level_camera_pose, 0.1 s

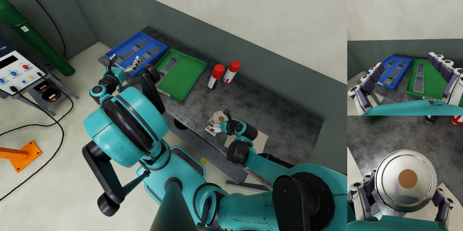R 275 713 294, -10 84 54, 98 0 18, 105. L -238 447 540, 24 7 97, 97 -11 -23, 116. Camera 786, 0 91 42, 100 0 0
R569678324490584554598500518105 L440612385524507597597489477116

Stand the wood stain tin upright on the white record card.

R569679323490584553598500518088
